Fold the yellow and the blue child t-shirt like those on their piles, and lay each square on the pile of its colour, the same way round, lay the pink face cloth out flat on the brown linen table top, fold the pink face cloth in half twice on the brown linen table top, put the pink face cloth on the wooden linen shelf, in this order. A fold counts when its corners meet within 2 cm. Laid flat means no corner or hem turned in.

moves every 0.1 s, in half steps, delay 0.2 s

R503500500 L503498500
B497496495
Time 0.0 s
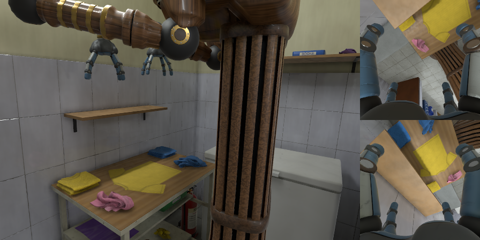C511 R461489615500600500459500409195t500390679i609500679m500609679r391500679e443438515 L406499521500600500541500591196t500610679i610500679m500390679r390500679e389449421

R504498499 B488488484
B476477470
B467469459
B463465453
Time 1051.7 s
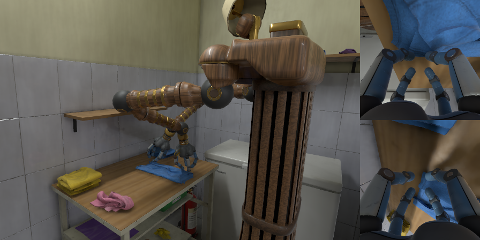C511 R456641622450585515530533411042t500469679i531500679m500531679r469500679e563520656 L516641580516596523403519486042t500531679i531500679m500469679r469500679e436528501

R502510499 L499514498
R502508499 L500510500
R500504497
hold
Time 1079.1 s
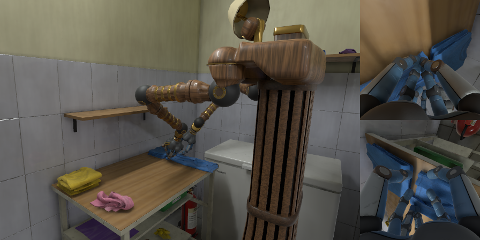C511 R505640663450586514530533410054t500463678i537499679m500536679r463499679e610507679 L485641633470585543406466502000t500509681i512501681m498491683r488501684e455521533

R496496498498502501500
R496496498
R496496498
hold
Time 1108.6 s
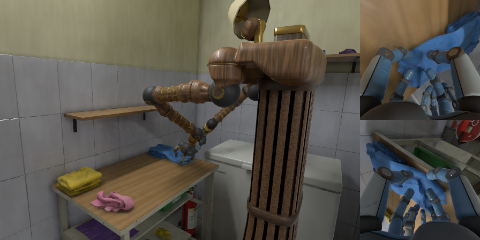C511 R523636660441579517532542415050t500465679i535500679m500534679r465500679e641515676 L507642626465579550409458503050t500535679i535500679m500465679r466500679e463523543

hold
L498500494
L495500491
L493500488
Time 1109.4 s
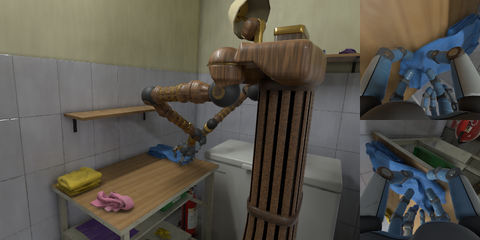C511 R523636660441579517532542415050t500465679i535500679m500534679r465500679e641515676 L505642624466579551409459503050t500535679i535500679m500465679r466500679e461523541

L499506498
L500508497
L500508497
hold
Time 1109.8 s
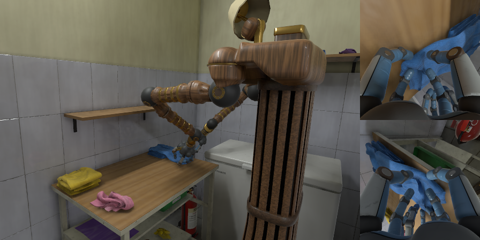C511 R523636660441579517532542415050t500465679i535500679m500534679r465500679e641515676 L505644624466579551409459503050t500535679i535500679m500465679r466500679e462524541

L500500497m500499500
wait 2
L500500497t500494500i496500501m501504501r505500500
L502502496
L503502495t500494499i495500500m501505500r506500499
L503502495t500494500i494500500m501506500r506500500
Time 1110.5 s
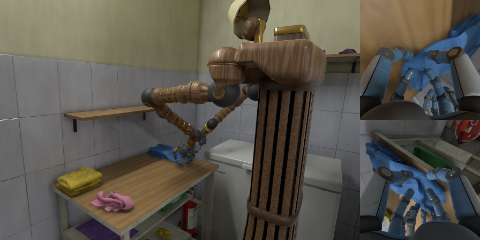C511 R523636660441579517532542415050t500465679i535500679m500534679r465500679e641515676 L505645623466579551409459503044t500532679i532500679m499468679r467500679e462525541

L503502495t500494500i494500500m501505500r505500500
L503502495t500495500i495500500m501505500r505500500
L501502494t500494500i494500500m501505500r506500500
L501502494t500494500i494499500m501505500r505500500
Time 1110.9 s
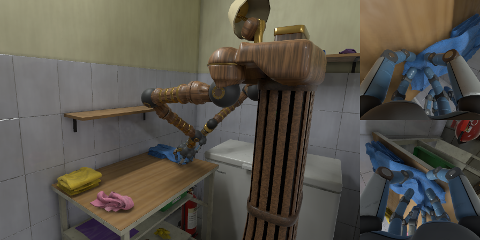C511 R523636660441579517532542415050t500465679i535500679m500534679r465500679e641515676 L505645623466579551409459503030t500524679i526500679m499475679r474500679e462526541

L503502495t500494500i494499500m501505500r505500500
L503502495t500494499i494499499m501505500r506500499
L503502495t500494499i494500499m501505500r506500499
Lt500495500i494500500m501505500r505500500
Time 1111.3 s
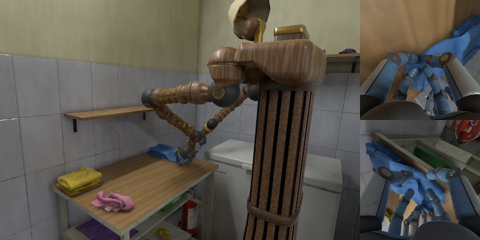C511 R523636660441579517532542415050t500465679i535500679m500534679r465500679e641515676 L506646622466579551409459503017t500518679i520500679m499481679r479500679e462526541

L503502495t500495500i495500500m501505500r505500500
Lt500495500i494499500m501505500r505500500e505498506
L503500495t500495500i493499499m502505500r506500500
Lt500494499i493499499m502506499r507500499
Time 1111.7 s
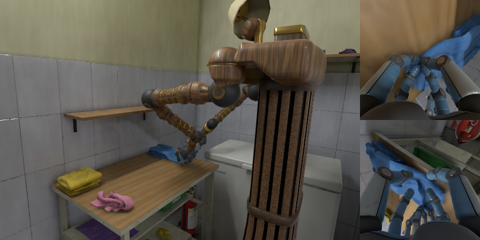C511 R523636660441579517532542415050t500465679i535500679m500534679r465500679e641515676 L506647622466579551409459503006t500512679i514501680m498486679r485500679e462526541

Lt500493499i491498500m502507499r508500499
L502500496t500491499i495498499m502509500r509500499
L502500496t500496497i496498497m503510499r505500497
L500500497t500493496i493498496m503512497r509500495
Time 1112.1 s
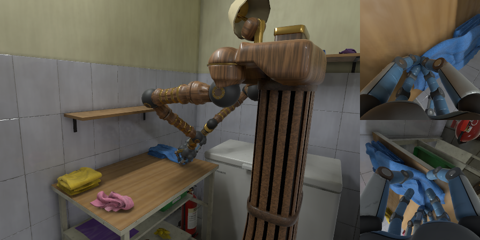C511 R523636660441579517532542415050t500465679i535500679m500534679r465500679e641515676 L507646621466579551409458503004t500511682i512502682m497487682r486500682e462526542

Lt500488495i485498495m503511493r513501493
Lt500485494i479498493m503516490r518500491
Lt500483492i477498490m503518487r521500489
Lm503519488
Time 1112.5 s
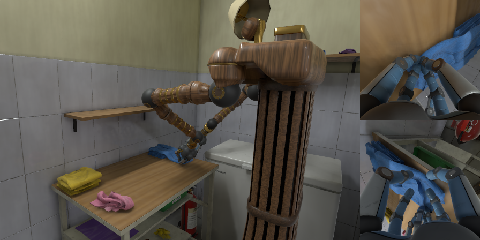C511 R523636660441579517532542415050t500465679i535500679m500534679r465500679e641515676 L507646621466579551409459503002t500510683i513502683m497489683r486500682e462526541

hold
hold
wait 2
R501498489 L500500497
R501500479
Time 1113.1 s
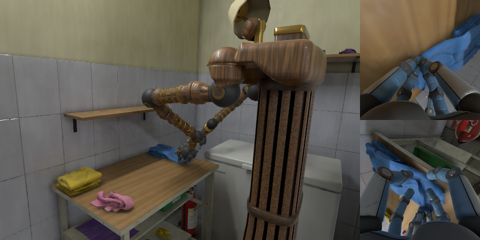C511 R523636660441579517532542415050t500465679i535500679m500534679r465500679e641515676 L507646621465579551409458503002t500509683i511502684m497488682r490500681e462526542

R500502474
R500502472 L500500497
R500504472 L499500496
R500506472499498498500 L499498496
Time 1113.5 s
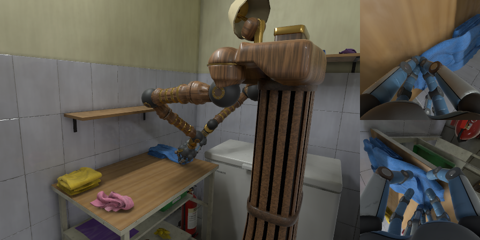C511 R523637655441579517532542415050t500465679i535500679m500534679r465500679e641518676 L507646621466579551409458503002t500509683i511501684m497488682r490500681e462526541

R500508474
R501510482500500500500
R500512487 Lt500487494i483499492m503516492r513500493
R501514492 Lt500489495i485499493m503514493r511500494
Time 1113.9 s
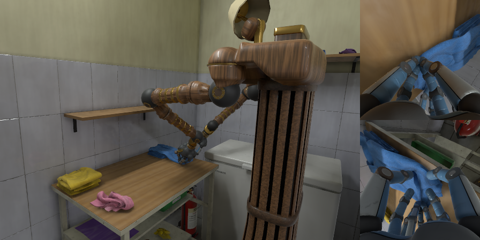C511 R523639650441579516533542415050t500465679i535500679m500534679r465500679e640521676 L507646621466579551409459503002t500509682i511501684m497488682r490500681e462525541

R502516496 L499498496i486499493m503513493r510500495
R500516497 Li485499493m503514493r511501494
R500516497 Lm503515493
R500514497 Lm503514493
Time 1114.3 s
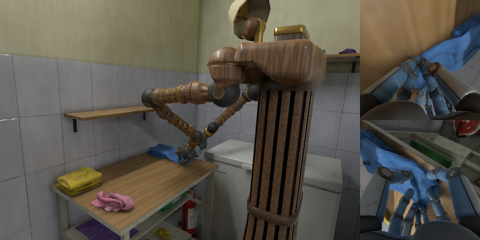C511 R523642649441579516533542415050t500465679i535500679m500534679r465500679e640525676 L506646620466579551409459503002t500509683i512501684m497487683r489499681e462525541

hold
R502500499 Lm503514493
hold
Rm501501500
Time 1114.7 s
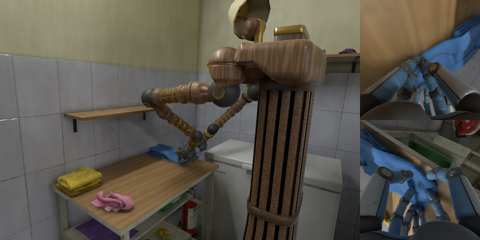C511 R524644649441579516533542415049t500465679i535500679m499534679r465500679e640527676 L506646620466579551409459503002t500509683i512501684m497487683r489500681e462525541

Rt500504500i497500500m501498500r502500500
R500500497t500506500i495500500m501495500r504500500
R502502496r504500500
R503502495t500506500i495500500m500495500r504500500
R503500495t500506500i495500500m500495500r504500500
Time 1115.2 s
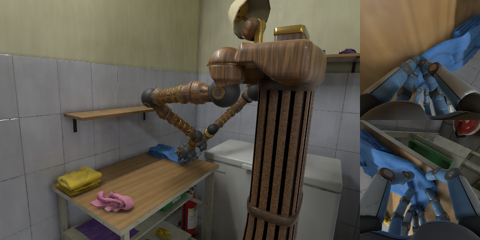C511 R524645649441579516533542415040t500470679i531500679m500530679r468500679e640528676 L506646620466579551409459503002t500509683i512501684m497487683r489500681e462525541

R505502496t500506500i495500500m501496500r504500500 Lm503515493
R505502496t500506500i495500500m501495500r505500500
Rt500506500i495500500m501496500r505500500
R502502496t500506499i495501500m501496500r505500500
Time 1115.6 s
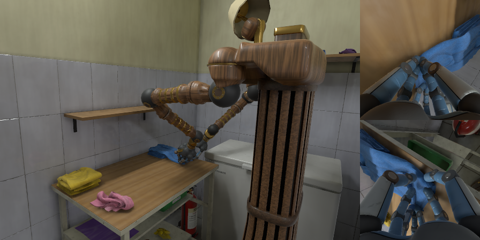C511 R525645649441579516533542415028t500477679i525499679m499525678r473500679e641528675 L506646620466579551409459503002t500509683i512501684m497488683r489500681e462525541

R503502495t500506499i495501500m501495500r505500500 Li485499493m503514493
R505502496t500506500i495501500r505500500
Ri495500500m501496500r505500500
R503502498t500505500i495500500m501496500r505500500
